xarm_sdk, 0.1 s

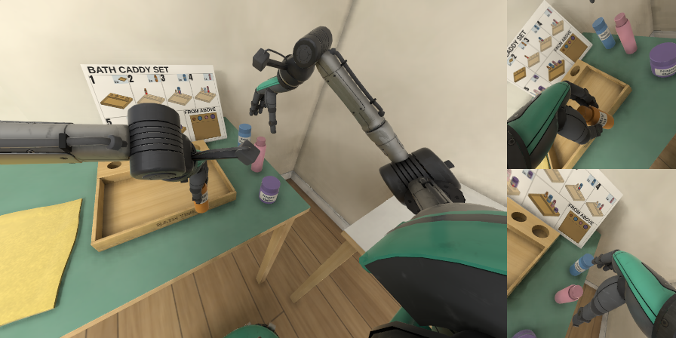R 558 -331 203, 0 0 -100, 100 -2 0, 96, tips 15 -12 123, 21 106 124, 4 106 125, -13 107 122, -28 104 102. L 438 -96 121, 0 0 -100, -93 36 0, 26, tips 15 -24 125, 25 -65 126, 6 -65 125, -10 -41 58, -21 -39 53. Base. Head -31 31. Camera 171 -46 424, 61 -44 -66, -50 -86 11
right.set_servo_cartesian([558.1, -331.0, 202.7, 179.8, -0.1, 88.8])
right.set_gripper_position(850)
right.move_thumb(14.9, -12.1, 123.1)
right.move_index(21.1, 105.7, 124.2)
right.move_middle(3.9, 106.3, 125.3)
right.move_ring(-12.5, 106.7, 121.6)
right.move_little(-28.2, 104.4, 102.2)
left.set_servo_cartesian([438.1, -96.3, 121.3, -179.9, 0.0, -111.3])
left.set_gripper_position(232)
left.move_thumb(14.8, -23.5, 124.6)
left.move_index(24.6, -65.0, 125.5)
left.move_middle(6.0, -64.6, 125.3)
left.move_ring(-9.7, -41.1, 57.7)
left.move_little(-21.2, -39.4, 52.7)
base.move(0.0, 0.0, 0.0)
head.move(-30.7, 30.8)

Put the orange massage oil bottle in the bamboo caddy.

right.set_servo_cartesian([558.5, -330.6, 203.2, 179.9, -0.1, 88.9])
left.set_servo_cartesian([479.7, -69.4, 134.2, -180.0, 0.1, -108.0])
left.set_gripper_position(100)
left.move_thumb(17.1, -46.2, 118.6)
left.move_index(22.2, -52.8, 122.1)
left.move_middle(5.4, -54.2, 121.4)
left.move_ring(-9.8, -41.6, 56.7)
left.move_little(-21.2, -40.4, 52.0)
base.move(0.0, -0.1, 0.0)
